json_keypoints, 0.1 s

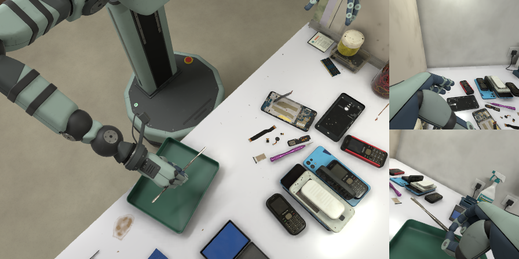R 522 -344 83, 28 42 -86, 96 -6 28, 0, tips 15 30 90, 16 43 92, 5 36 57, -9 35 51. L 532 154 240, 19 -73 -66, -97 -26 1, 81, tips 13 10 103, 18 -89 104, 3 -89 105, -11 -90 102. Camera 725 -434 803, -34 25 -91, 70 71 -7
{"right": {"points": [488.2, -395.4, 186.2, 512.7, -343.8, 80.1, 531.8, -345.1, 85.8], "thumb": [15.0, 29.8, 90.5], "index": [16.0, 42.6, 91.9], "middle": [4.9, 36.4, 57.5], "ring": [-8.8, 34.6, 50.7]}, "left": {"points": [509.5, 241.6, 318.5, 483.7, 140.9, 240.2, 580.9, 167.0, 239.3], "thumb": [12.6, 10.3, 103.3], "index": [17.8, -89.0, 104.3], "middle": [3.3, -89.5, 105.3], "ring": [-10.6, -90.1, 102.1]}}

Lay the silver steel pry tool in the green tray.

{"right": {"points": [500.2, -410.1, 178.5, 514.3, -359.8, 70.0, 533.8, -362.2, 73.2], "thumb": [15.5, 32.6, 89.1], "index": [16.7, 40.1, 90.3], "middle": [4.8, 36.5, 58.4], "ring": [-8.8, 34.1, 51.0]}, "left": {"points": [509.4, 241.7, 318.3, 483.6, 140.9, 240.1, 580.8, 167.0, 239.2]}}
